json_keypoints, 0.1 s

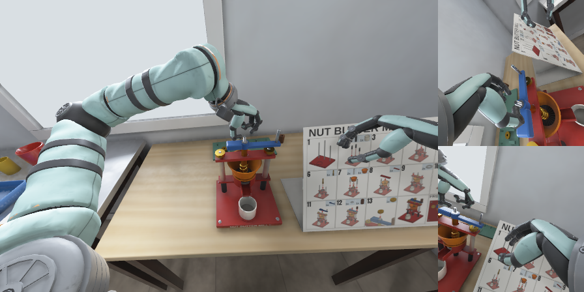R 485 -72 1109, -1 51 -86, 93 32 18, 26, tips 13 20 105, 20 59 105, 6 59 105. L 483 147 1090, 1 0 -100, -85 52 -1, 16, tips 14 -19 90, 14 -59 91, 5 -37 62. Base. Head 28 29. Camera 174 43 1323, 66 41 -63, 46 -88 -9
{"right": {"points": [485.9, -132.9, 1211.9, 463.3, -79.2, 1104.5, 506.4, -64.5, 1112.8], "thumb": [13.0, 19.7, 104.6], "index": [20.4, 58.7, 105.3], "middle": [5.8, 58.6, 105.2]}, "left": {"points": [482.3, 147.4, 1210.1, 467.6, 156.4, 1090.0, 498.4, 137.5, 1090.3], "thumb": [13.9, -18.9, 90.3], "index": [14.4, -58.7, 91.4], "middle": [5.1, -36.6, 62.1]}, "base": [0.0, 0.0, 0.000], "head": [0.489, 0.511]}

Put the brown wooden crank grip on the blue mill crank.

{"right": {"points": [486.1, -133.3, 1211.7, 463.5, -79.5, 1104.4, 506.5, -64.8, 1112.6], "thumb": [13.0, 19.8, 104.6], "middle": [5.8, 58.0, 105.2]}, "left": {"points": [508.0, 142.5, 1225.6, 498.0, 148.9, 1104.9, 529.3, 132.7, 1106.6], "thumb": [13.9, -19.9, 90.3], "middle": [5.1, -36.4, 61.9]}, "base": [0.0, -0.1, 0.000], "head": [0.488, 0.512]}
